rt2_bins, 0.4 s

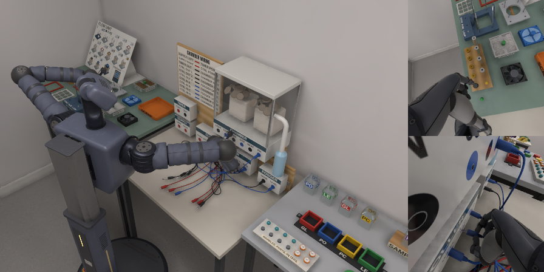R 555 -401 834, 40 8 -91, -22 -96 -18, 1, tips 16 36 106, 18 57 109, 7 45 63, -10 44 56, -22 42 50. L 412 340 1057, 18 -49 -85, 0 -87 50, 72, tips 15 12 123, 16 -106 124, 6 -44 74, -10 -40 66, -21 -39 60. Base. Camera -742 -964 2133, 69 40 -61, 51 -86 1

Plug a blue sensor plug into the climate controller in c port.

0 120 129 127 128 128 128 255 129 130 125 129 126 125 128 128 128 128 128 128 128 128 128 128 128 128 128 128 128 65 128 128 128 128 128 128 128 128 128 128 128 128 128 128 128 128 128 128
